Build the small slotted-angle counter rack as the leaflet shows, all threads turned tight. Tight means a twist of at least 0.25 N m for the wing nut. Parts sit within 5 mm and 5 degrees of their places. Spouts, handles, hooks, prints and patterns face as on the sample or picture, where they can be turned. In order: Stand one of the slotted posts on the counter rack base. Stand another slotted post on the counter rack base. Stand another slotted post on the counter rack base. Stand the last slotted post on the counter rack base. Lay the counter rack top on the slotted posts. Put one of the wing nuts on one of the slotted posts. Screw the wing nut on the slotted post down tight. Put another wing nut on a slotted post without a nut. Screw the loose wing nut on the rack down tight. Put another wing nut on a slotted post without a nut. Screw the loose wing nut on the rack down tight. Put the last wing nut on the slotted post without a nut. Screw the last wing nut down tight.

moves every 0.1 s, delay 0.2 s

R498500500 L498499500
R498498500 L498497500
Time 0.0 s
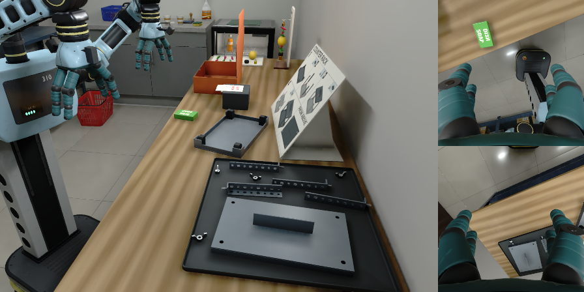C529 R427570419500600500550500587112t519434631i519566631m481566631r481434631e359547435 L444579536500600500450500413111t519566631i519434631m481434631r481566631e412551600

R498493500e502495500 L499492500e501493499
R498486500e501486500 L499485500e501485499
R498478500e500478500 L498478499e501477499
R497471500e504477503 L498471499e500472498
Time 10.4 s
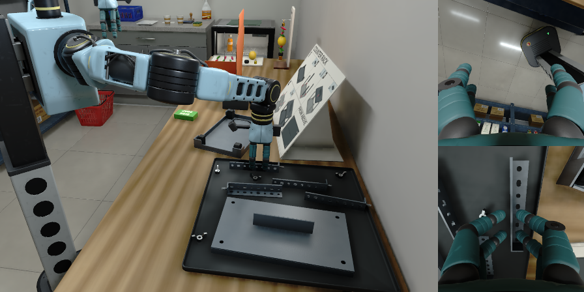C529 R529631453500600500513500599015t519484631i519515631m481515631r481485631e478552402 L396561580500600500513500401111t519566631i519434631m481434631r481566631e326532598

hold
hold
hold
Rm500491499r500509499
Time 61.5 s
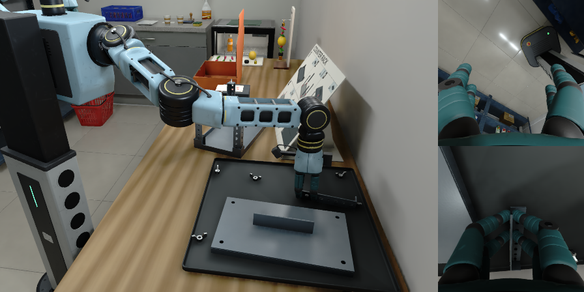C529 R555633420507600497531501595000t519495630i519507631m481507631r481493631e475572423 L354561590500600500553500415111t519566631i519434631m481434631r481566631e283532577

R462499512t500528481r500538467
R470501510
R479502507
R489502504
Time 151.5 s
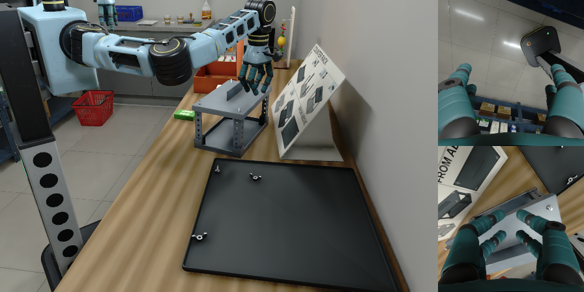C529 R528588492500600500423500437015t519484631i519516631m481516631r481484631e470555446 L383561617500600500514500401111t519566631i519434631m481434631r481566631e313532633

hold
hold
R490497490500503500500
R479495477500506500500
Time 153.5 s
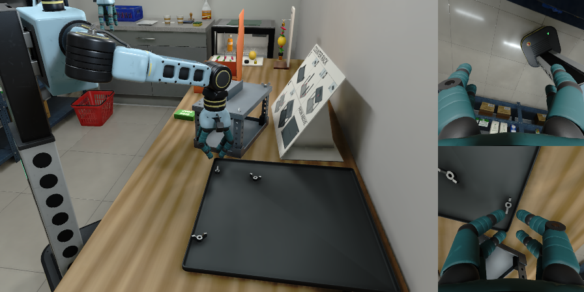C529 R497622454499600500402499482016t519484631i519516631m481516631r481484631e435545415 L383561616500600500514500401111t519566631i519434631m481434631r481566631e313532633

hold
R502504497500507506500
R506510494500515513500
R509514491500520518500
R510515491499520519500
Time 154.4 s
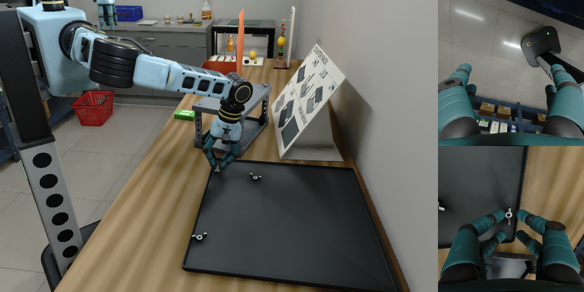C529 R500628451478598502403478506016t519484631i519516631m481516631r481484631e446549420 L383561616500600500514500401111t519566631i519434631m481434631r481566631e313532633

hold
R499503500
hold
hold
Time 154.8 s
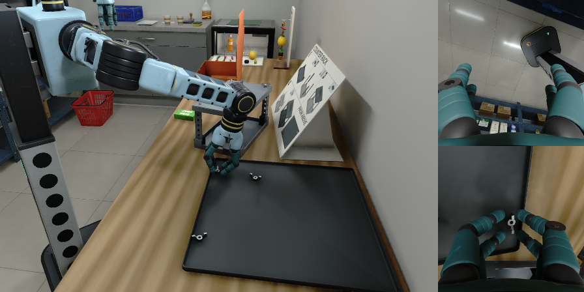C529 R500633450476597502403476509016t519484631i519516631m481516631r481484631e448551422 L383561616500600500514500401111t519566631i519434631m481434631r481566631e313532633

Rm500501500
hold
R498500500499500494500t500505500i500495500m500496500r500504500
R497501500499499485500e479493488
R496501500498499479500t500506500i500495500r500504500
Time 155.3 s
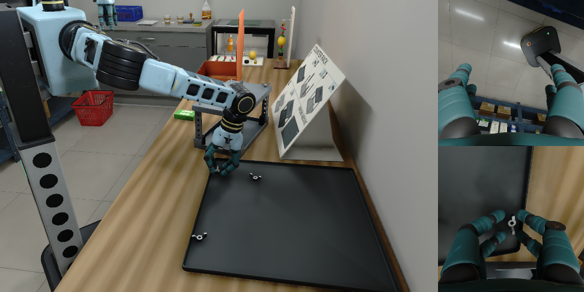C529 R500633450476597502403476509016t519484631i519516631m481515631r481484631e448551422 L383561616500600500514500401111t519566631i519434631m481434631r481566631e313532633

R496500500499499481500t500505500i500495500m500496500r500504500
R497499501499500487500t500505500i500495500m500496500r500504500
R498499501500500494500t500506500i500495500m500496500r500504500
Rt500501499i500499499m500496500r500504500
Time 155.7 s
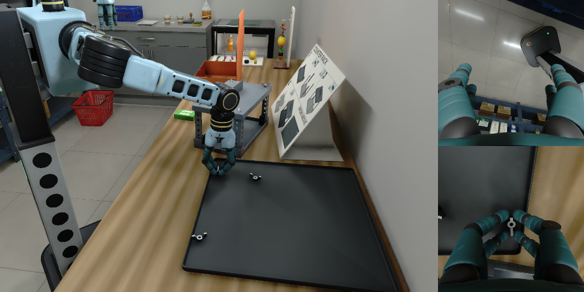C529 R500634450495600500400495508004t519490631i519511631m481511631r481488631e441548418 L383561616500600500514500401111t519566631i519434631m481434631r481566631e313532633

Rt500500499i500500499m500496500r500505500
R499498500t500504499i500494498m500497499r500503499
R499495499t500508497i500489496m500493496r500507496
R499490499i500488495m500491495r500508495
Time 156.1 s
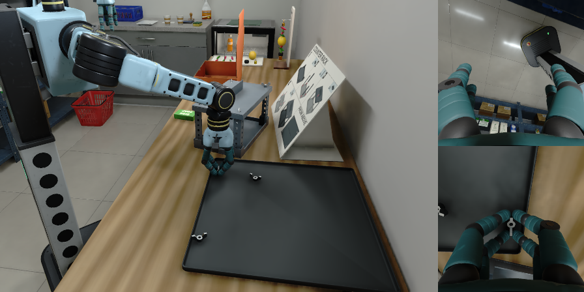C529 R500634451500600500400500508002t519492631i519510631m481508631r481492632e439547417 L383561617500600500514500401111t519566631i519434631m481434631r481566631e313532633

R499484500t500507497
R499483500
Rm500493497r500508497
hold
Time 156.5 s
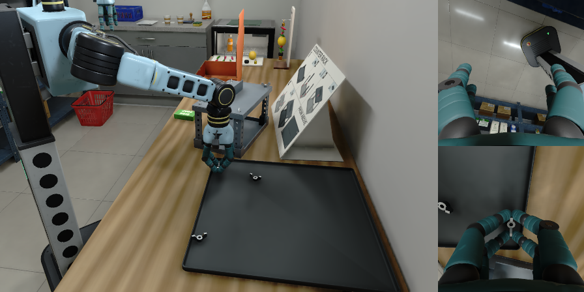C529 R500630450500600500400500508000t519494631i519508631m481507630r481492630e438546416 L383561616500600500514500401111t519566631i519434631m481434631r481566631e313532633

hold
hold
R499492500500487500500
R499483500500473500500
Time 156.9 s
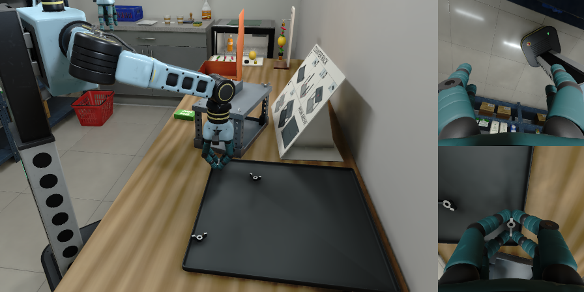C529 R500629450500600500400500508000t519494631i519508631m481507630r481492631e437546416 L383561616500600500514500401111t519566631i519434631m481434631r481566631e313532633

R499474500500457500500
R499467500500446500500t499508497i500488495m500492496r500509496e490498496
R499464501500440500500t499508496i500487494m500490495r500511495e492499497
R500463502500437500500t500509496i500485494m500489495r500512495e493501497
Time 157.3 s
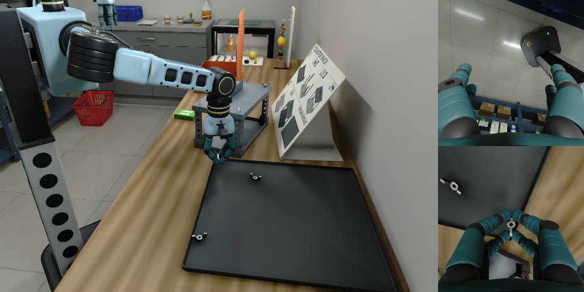C529 R500624450500600500402500482000t519494631i519508631m481507630r481492631e436545416 L383561616500600500514500401111t519566631i519434631m481434631r481566631e313532633

R501463502500436500500e495500498
R502463503500436500500e498501499
R503463505500436500500e503501501
R505464507500436500500e507503502
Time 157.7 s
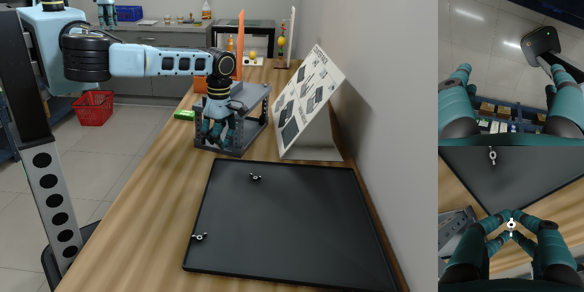C529 R500610451500600500445500416000t519494631i519508632m481507630r481493631e433545415 L383561616500600500514500401111t519566631i519434631m481434631r481566631e313532633

R508466510500436500500e512504504
R511468513500436500500e517506506
R514472517500436500500
R516476520500436500500
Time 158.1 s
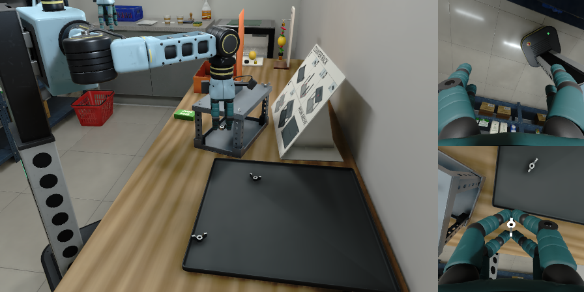C529 R502600453501600500508500400000t519494631i519508632m481507630r481493631e435546415 L383561616500600500514500401111t519566631i519434631m481434631r481566631e313532633

R519482523500436500500
R521487525500436500500
R522493527500436500500
R522498527500437499500
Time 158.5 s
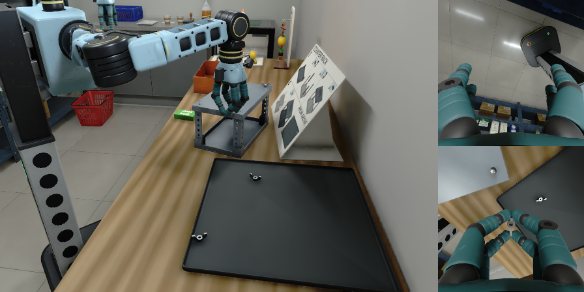C529 R508591461500600500580500440000t519494631i519508632m481507630r481493631e443548419 L383561616500600500514500401111t519566631i519434631m481434631r481566631e313532633

R520501524500444499500
R516502519500455499500
R509502512500471499500
hold
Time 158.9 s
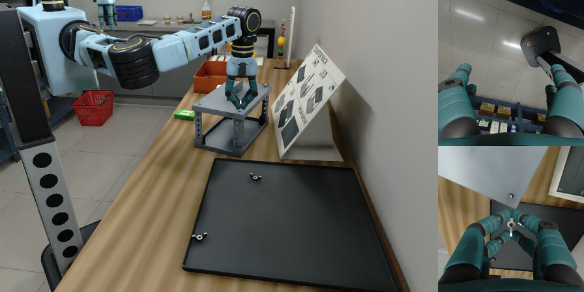C529 R516590469500600500600500507000t519494631i519508632m481507630r481493631e454551426 L383561617500600500514500401111t519566631i519434631m481434631r481566631e313532633

Rt499507497i500487494m500491496r500509496
R499499500t499506498i500489495m500493497r500507497
hold
hold
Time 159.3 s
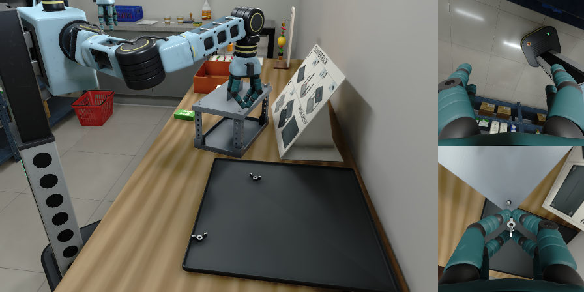C529 R518590472500600500597500525000t519494631i519508632m481507630r481493631e457552428 L383561616500600500514500401111t519566631i519434631m481434631r481566631e313532633

R497501507500492500500t500507497r500508496
R494504513500485500500
R493505516499482500500
R493504515499484500500
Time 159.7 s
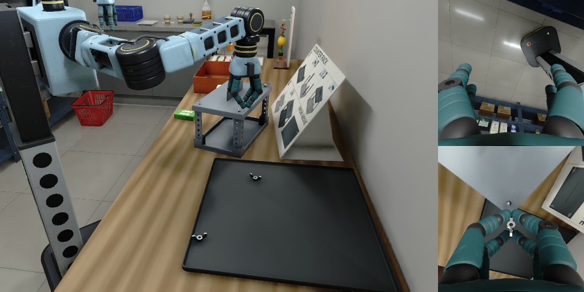C529 R518591472500600500596500527000t519493632i519508632m481507630r481492631e457552428 L383561616500600500514500401111t519566631i519434631m481434631r481566631e313532633

R495503511500488500500
R496502507500491500500
R497503503
R498504501
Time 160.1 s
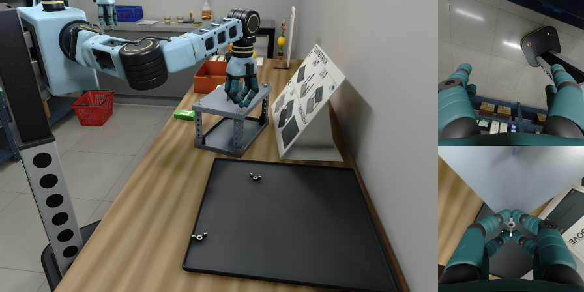C529 R516592477500600500589500546000t519493632i519508632m481507630r481493630e458552430 L383561617500600500514500401111t519566631i519434631m481434631r481566631e313532633

R499506500
R499507500
hold
hold
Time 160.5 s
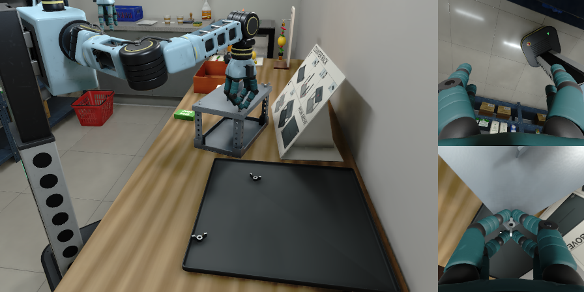C529 R516594478500600500587500548000t519494632i519508632m481507630r481493630e458553430 L383561616500600500514500401111t519566631i519434631m481434631r481566631e313532633

Rt500508496i500487493m500490495r500509496
Ri500485493m500489495r500510496
Rt500509496m500488494r500510495
Ri500485493
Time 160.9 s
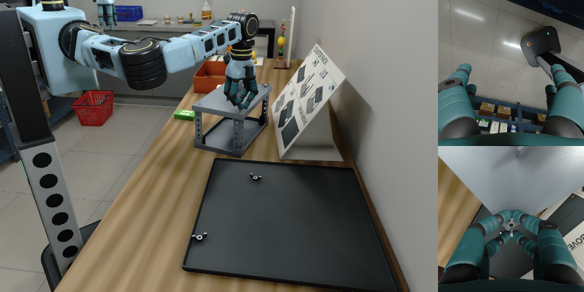C529 R516594478501600500587500548000t519494631i519508631m481507630r481493630e458553430 L382561617500600500514500401111t519566631i519434631m481434631r481566631e313532633

R499501499
R499497499m500489495
R499495499
R500495498
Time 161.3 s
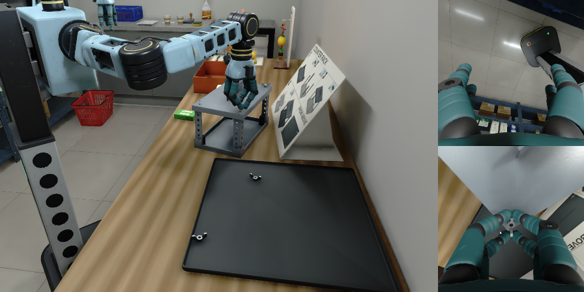C529 R516594478500600500587500548000t519494631i519508631m481507630r481493630e458553430 L382561617500600500514500401111t519566631i519434631m481434631r481566631e313532633

R500498498t499506498i500489495m500493497r500507498
R499504499
R499507500
hold
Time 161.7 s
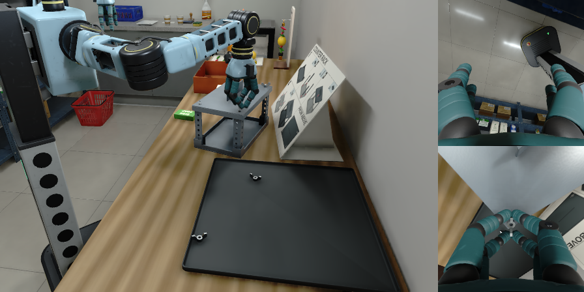C529 R516593478500600500587500548000t519494631i519508631m481507630r481492630e458553430 L383561616500600500514500401111t519566631i519434631m481434631r481566631e313532633

hold
Rt500508496i500487494m500491496r500509496
Rt500509496i500485493m500489495r500510495
R499503499r500511495
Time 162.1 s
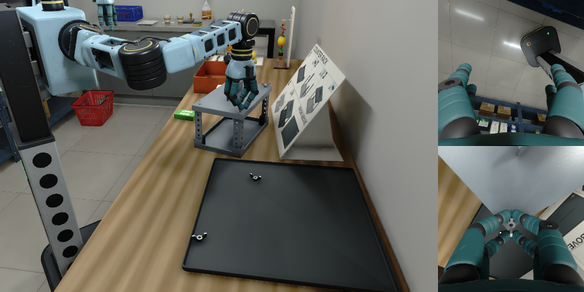C529 R516594478501600500588500548000t519494631i519508631m481507630r481493631e458553430 L382561617500600500514500401111t519566631i519434631m481434631r481566631e313532633

hold
R499499499
R499495499
R498495501
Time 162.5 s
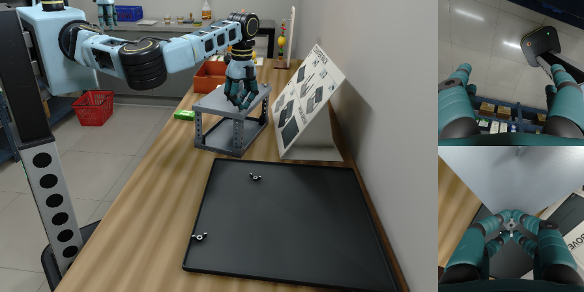C529 R516594478500600500588500548000t519494631i519508631m481507630r481493630e458553430 L382561617500600500514500401111t519566631i519434631m481434631r481566631e313532633

R497496503
R497502503
R498506502
R498507500
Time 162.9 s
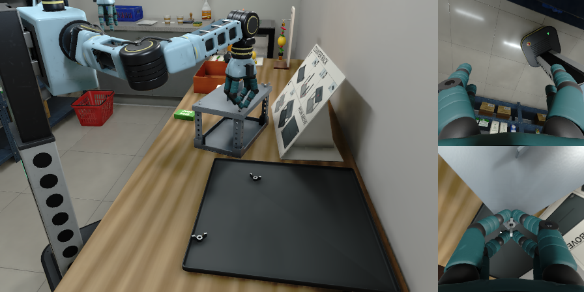C529 R516593478500600500587500548000t519494631i519508631m481507630r481493630e458553430 L383561616500600500514500401111t519566631i519434631m481434631r481566631e313532633

hold
R499503499
hold
hold
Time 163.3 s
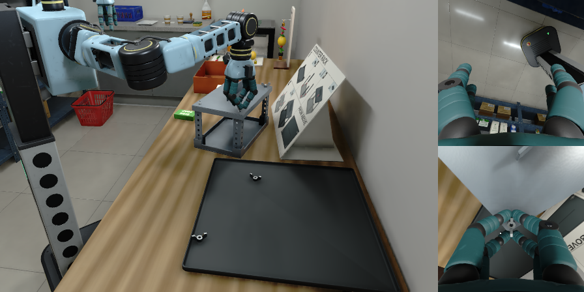C529 R515594479501600500587500548000t519494631i519508631m481507630r481493630e458553430 L382561617500600500514500401111t519566631i519434631m481434631r481566631e313532633

R499499499
R499495499
R501495499
R502496499
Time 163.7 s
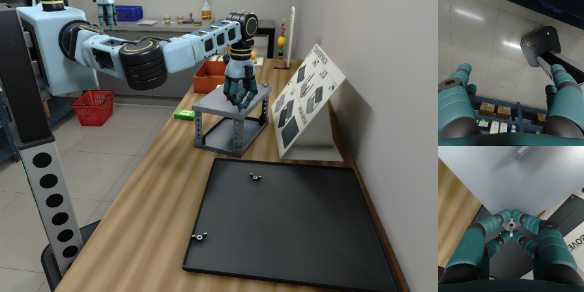C529 R515594479500600500587500548000t519494631i519508631m481507630r481493630e458553430 L383561617500600500514500401111t519566631i519434631m481434631r481566631e313532633

R501502499
R500506500
R499507500
hold
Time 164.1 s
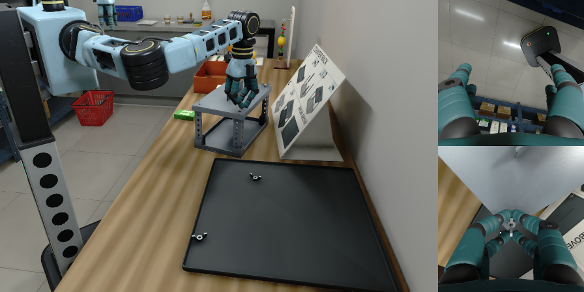C529 R516593478500600500588500548000t519494631i519508631m481507630r481493630e458553430 L383561616500600500514500401111t519566631i519434631m481434631r481566631e313532633

hold
R499503499
hold
hold
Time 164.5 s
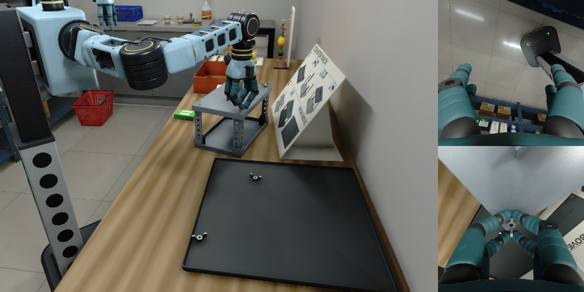C529 R516594478501600500588500548000t519494631i519508631m481507630r481493630e458553430 L382561617500600500514500401111t519566631i519434631m481434631r481566631e313532633

R499499499
R499495499
R497495499
R496496498
R495502498
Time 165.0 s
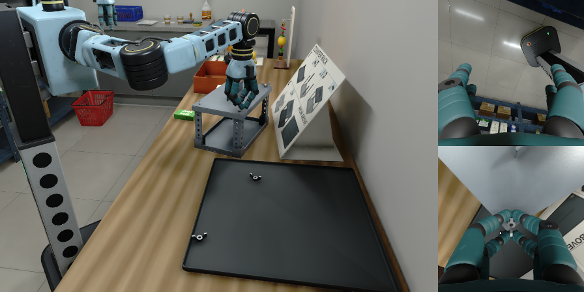C529 R516594478500600500588500548000t519494631i519508631m481507630r481493630e458553430 L383561617500600500514500401111t519566631i519434631m481434631r481566631e313532633

R497506499
R498506499
hold
R499501500
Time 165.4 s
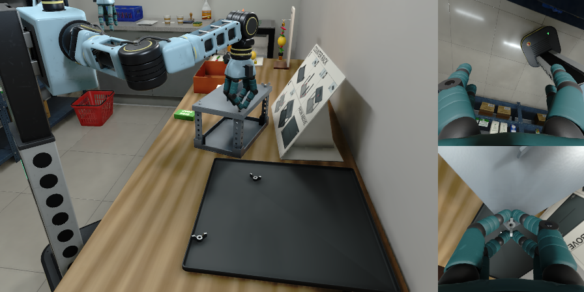C529 R515594478500600500587500548000t519494631i519508631m481507630r481493630e458552429 L383561616500600500514500401111t519566631i519434631m481434631r481566631e313532633

hold
hold
R499501500
R499503500500504500500
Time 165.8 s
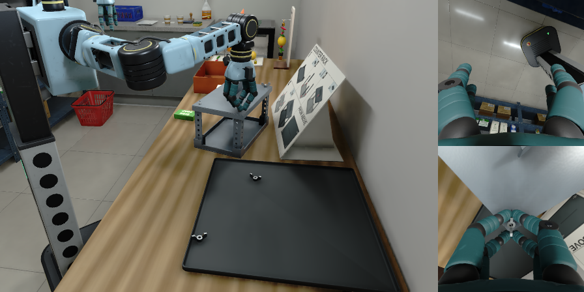C529 R515595478500600500587500548000t519494631i519508631m481507630r481493630e457552429 L383561616500600500514500401111t519566631i519434631m481434631r481566631e313532633

R499503500500523500500
R499502500500545500500
R499501500500561500500
R499501500500568500500
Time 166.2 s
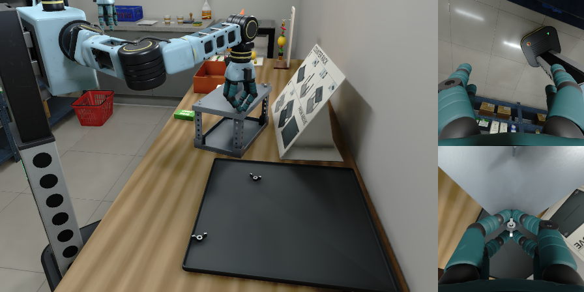C529 R515596478500600500593500536000t519494631i519508631m481507630r481493630e457552429 L383561616500600500514500401111t519566631i519434631m481434631r481566631e313532633

R499501499500570500500
R499501499500570500500
R499501499500571500500
R499501499500571500500
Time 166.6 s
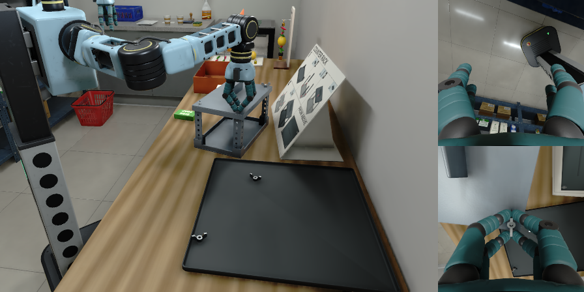C529 R515596478500600500592500460000t519494631i519508631m481507630r481493630e457553429 L383561617500600500514500401111t519566631i519434631m481434631r481566631e313532633

R499501499500571500500
R499501499499571500500
R499501500499571500500
R499501500500570500500
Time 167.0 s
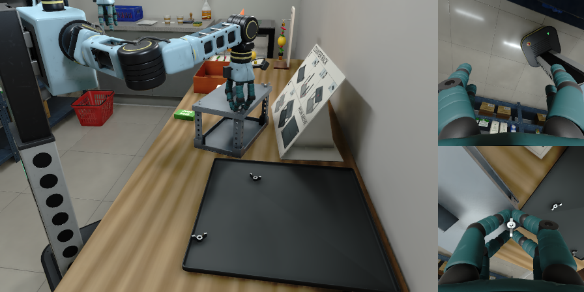C529 R515596478500600500533500406000t519494631i519508631m481507630r481493630e457552429 L383561617500600500514500401111t519566631i519434631m481434631r481566631e313532633

R499501500500570500500
R499501500500571500500
R499501500500571500500
R499501500500571500500
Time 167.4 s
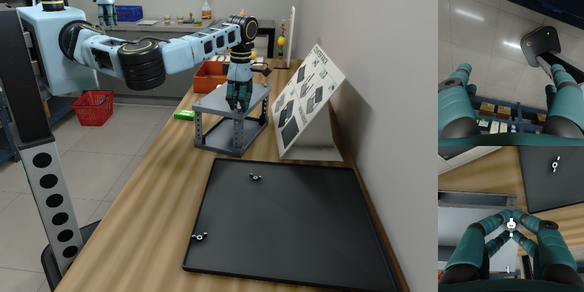C529 R515596478500600500454500411000t519494631i519508631m481507630r481493630e457552429 L383561616500600500514500401111t519566631i519434631m481434631r481566631e313532633

R499501500500570500500
R499501500500570500500
R499501500500571500500
R499501500500571500500
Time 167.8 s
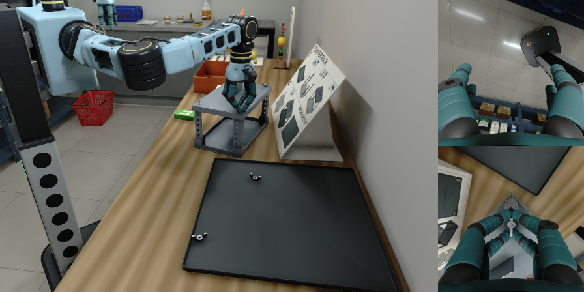C529 R515596478501600500403500474000t519494631i519508631m481507630r481493630e457553429 L383561616500600500514500401111t519566631i519434631m481434631r481566631e313532633

R499501500501571500500
R499501500501571500500
R499501500501571500500
R499501500500570500500
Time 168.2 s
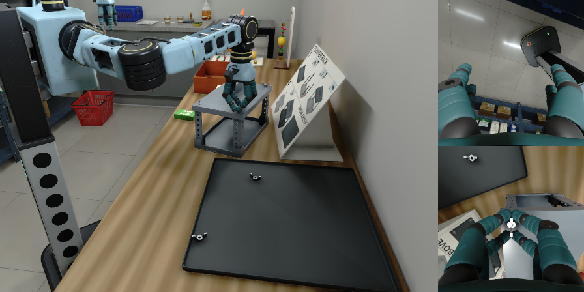C529 R515596478500600500415501553000t519494631i519508631m481507630r481493630e457553429 L383561616500600500514500401111t519566631i519434631m481434631r481566631e313532633

R499501500500570500500
R499501500500570500500
R499501500500571500500
R499501500500567500500
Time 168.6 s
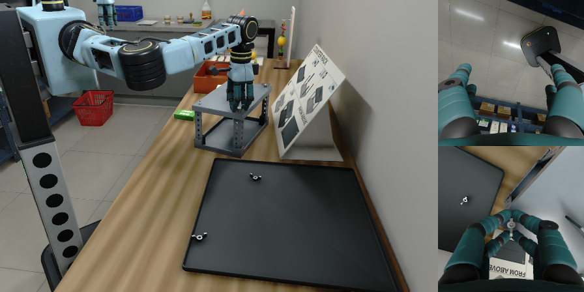C529 R515596478500600499481501598000t519494631i519508631m481507630r481493630e458553429 L383561616500600500514500401111t519566631i519434631m481434631r481566631e313532633

R499501500500548499500
R499501500500526499500
hold
hold
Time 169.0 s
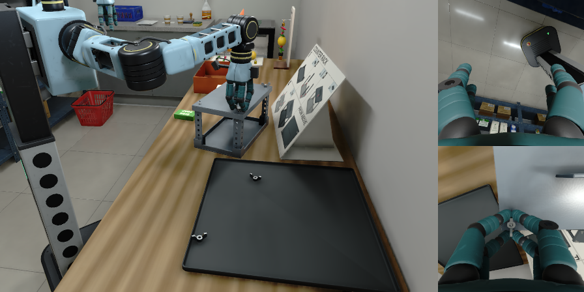C529 R515596478500600499548501588000t519494631i519508631m481507630r481493630e458553429 L383561616500600500514500401111t519566631i519434631m481434631r481566631e313532633

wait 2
R500499500t500504498i500492497m500494498r500505498
R500496500t500499500i500499500m500499500r500499500
R500490500t500498500i500502500m500502500r500498500
R499484500500496500500t500496500i500504500m500504500r500496500
